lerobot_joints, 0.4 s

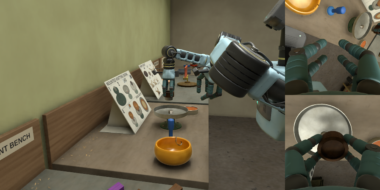R joints 95 61 -80 88 -89 105 -63, 504 -361 177, 1 -1 -100, 0 -100 1, 37, tips 19 -26 130, 19 28 131, -19 28 131, -19 -27 131. L joints 118 40 -80 133 -76 69 39, 323 -12 263, 27 -46 -85, 42 -74 53, 22, tips 18 19 131, 19 -19 132, -19 -19 131, -19 19 131. Torso joints 671. Camera 353 933 482, 22 -95 -23, -98 -22 -2
{"right_j1.pos": 95.4, "right_j2.pos": 61.4, "right_j3.pos": -79.8, "right_j4.pos": 87.5, "right_j5.pos": -88.9, "right_j6.pos": 104.8, "right_j7.pos": -63.4, "right_grip.pos": 34, "right_thumb_x.pos": 19.3, "right_thumb_y.pos": -25.9, "right_thumb_z.pos": 129.8, "right_index_x.pos": 18.6, "right_index_y.pos": 27.7, "right_index_z.pos": 130.8, "right_middle_x.pos": -18.6, "right_middle_y.pos": 28.5, "right_middle_z.pos": 130.9, "right_ring_x.pos": -18.6, "right_ring_y.pos": -27.1, "right_ring_z.pos": 130.6, "left_j1.pos": 117.7, "left_j2.pos": 40.2, "left_j3.pos": -80.3, "left_j4.pos": 133.0, "left_j5.pos": -75.5, "left_j6.pos": 69.3, "left_j7.pos": 38.6, "left_grip.pos": 19, "left_thumb_x.pos": 18.3, "left_thumb_y.pos": 19.1, "left_thumb_z.pos": 131.1, "left_index_x.pos": 18.6, "left_index_y.pos": -18.7, "left_index_z.pos": 131.5, "left_middle_x.pos": -18.6, "left_middle_y.pos": -18.9, "left_middle_z.pos": 130.6, "left_ring_x.pos": -18.6, "left_ring_y.pos": 18.8, "left_ring_z.pos": 131.2, "t1.pos": 670.7}

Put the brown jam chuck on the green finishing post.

{"right_j1.pos": 90.9, "right_j2.pos": 63.0, "right_j3.pos": -80.4, "right_j4.pos": 95.5, "right_j5.pos": -88.8, "right_j6.pos": 100.3, "right_j7.pos": -76.0, "right_grip.pos": 21, "right_thumb_x.pos": 18.3, "right_thumb_y.pos": 4.7, "right_thumb_z.pos": 116.0, "right_index_x.pos": 18.6, "right_index_y.pos": -20.2, "right_index_z.pos": 102.8, "right_middle_x.pos": -18.6, "right_middle_y.pos": -19.1, "right_middle_z.pos": 103.1, "right_ring_x.pos": -18.6, "right_ring_y.pos": 19.2, "right_ring_z.pos": 103.1, "left_j1.pos": 117.7, "left_j2.pos": 40.2, "left_j3.pos": -80.3, "left_j4.pos": 133.1, "left_j5.pos": -75.6, "left_j6.pos": 69.3, "left_j7.pos": 38.7, "left_grip.pos": 19, "left_thumb_x.pos": 18.3, "left_thumb_y.pos": 19.6, "left_thumb_z.pos": 131.4, "left_index_x.pos": 18.6, "left_index_y.pos": -18.6, "left_index_z.pos": 131.6, "left_middle_x.pos": -18.6, "left_middle_y.pos": -19.2, "left_middle_z.pos": 130.7, "left_ring_x.pos": -18.6, "left_ring_y.pos": 19.5, "left_ring_z.pos": 131.3, "t1.pos": 670.8}
